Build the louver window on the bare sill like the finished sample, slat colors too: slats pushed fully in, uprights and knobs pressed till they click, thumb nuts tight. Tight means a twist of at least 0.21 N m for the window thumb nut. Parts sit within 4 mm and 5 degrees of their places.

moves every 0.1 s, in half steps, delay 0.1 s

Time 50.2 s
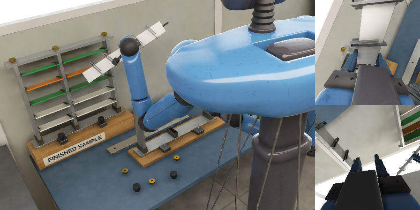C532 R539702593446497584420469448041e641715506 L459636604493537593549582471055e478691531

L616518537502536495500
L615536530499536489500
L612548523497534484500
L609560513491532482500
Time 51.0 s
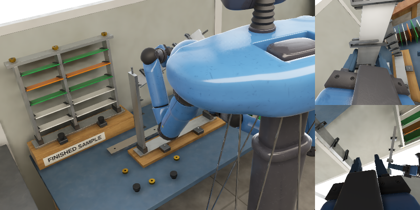C532 R539702593446497584420469448041e641715506 L512656614550536579544568441055e498701529

L586584476477522471500
L583582470477520471500
L576578465475518472500
L566570463476514474500
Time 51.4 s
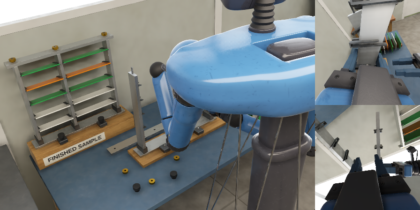C532 R539702593446497584420469448041e641715506 L531675609570535563546546424055e506709518

L551554468480510478500
L535538476486508485500
L518520487492504493500
L508506494496502497500
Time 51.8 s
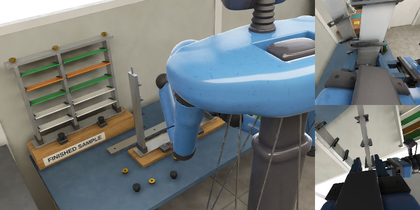C532 R540702593446497584420469448041e641715506 L541686602579532552545528415055e511713509

hold
L500500500
hold
hold
R495498507
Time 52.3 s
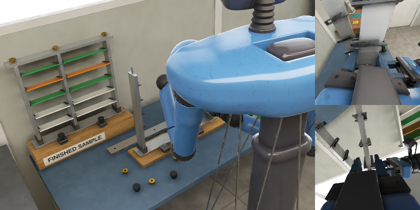C532 R539702593446497584420469448041e641715506 L542687602580532552545527415055e511713508

R488498517
R483498528
R479498535498500501500
R476498538
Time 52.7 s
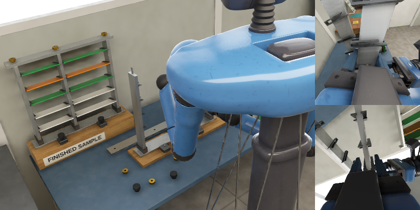C532 R537702597446497584420469448041e637716507 L542686602579532552545527415055e511713508

R477500536
R483498528 L501498497502500499500
R486498520
R492498511
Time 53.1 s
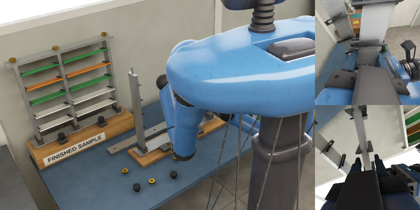C532 R532702605446498584420469448041e629717511 L542687602580531552545527415055e511714508

R497500504
R499500503 L500498500
hold
hold
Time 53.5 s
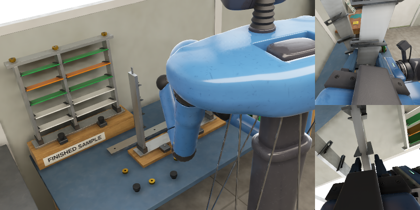C532 R531702607446498584420469448041e627718512 L542687602580531552545527415055e511714508

R501498497500500500460
R501498497500500500460
R499500498500500500460
R500500500
